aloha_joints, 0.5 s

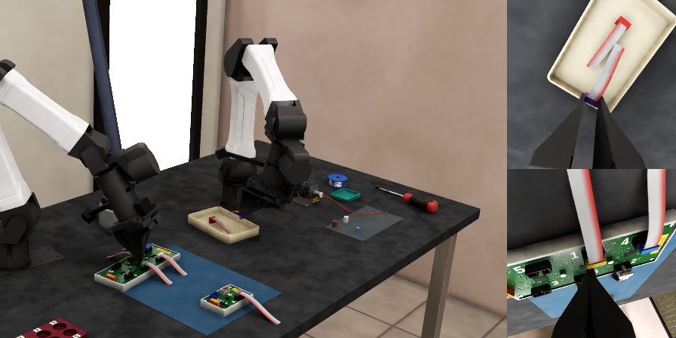R joints 50 -21 146 24 96 28, 222 -105 29, 41 32 -86, -37 91 16, 0. L joints 19 0 120 69 81 41, 221 187 69, -20 -9 -97, -38 92 -1, 17. Camera 1462 -980 779, -68 65 -34, 67 74 7
[0.335, -0.004, 2.101, 1.210, 1.418, 0.714, 0.22, 0.865, -0.360, 2.545, 0.422, 1.676, 0.495, 0.00]

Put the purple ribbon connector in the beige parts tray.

[0.362, -0.037, 2.307, 1.025, 1.441, 0.668, 0.09, 0.641, -0.445, 2.671, 0.280, 1.356, 0.472, 0.00]
